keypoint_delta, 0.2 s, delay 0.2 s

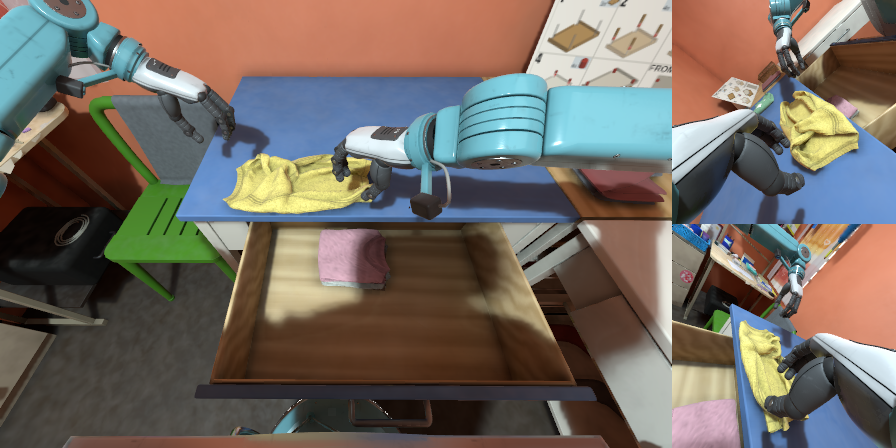R 31 298 292, -18 97 16, -72 -24 65, 38, tips 15 20 124, 21 74 125, 4 73 125. L -248 294 425, 14 99 1, -99 14 -6, 42, tips 15 -18 124, 22 -76 125, 4 -76 126. Base. Head 0 55. Camera 1181, 0 82 57, 100 0 0

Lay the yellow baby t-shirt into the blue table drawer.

R495501513507501490505503501t500498500i500502500m500502500 L500500500496501500505499500t500500500i500500500m500500500 B500500500 E500500
